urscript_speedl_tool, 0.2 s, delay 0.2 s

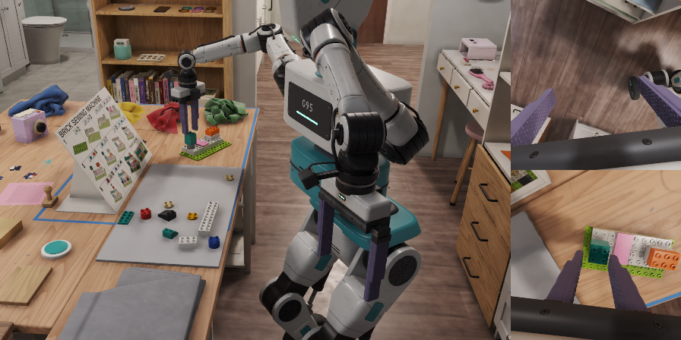R -236 755 1817, -1 100 0, 62 1 79, 39. L 162 574 748, 0 100 0, -45 0 89, 128. Base. Camera 861, 0 45 89, 100 -1 0

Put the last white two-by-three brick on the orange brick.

speedl(in_tool([-0.150, -0.169, -0.089, 0.00, 0.00, -0.29]), a=5) # right
rq_move(169) # right
speedl(in_tool([0.000, 0.000, 0.000, 0.00, 0.00, 0.00]), a=5) # left
rq_move(0) # left
set_base([0.000, 0.000, 0.00])
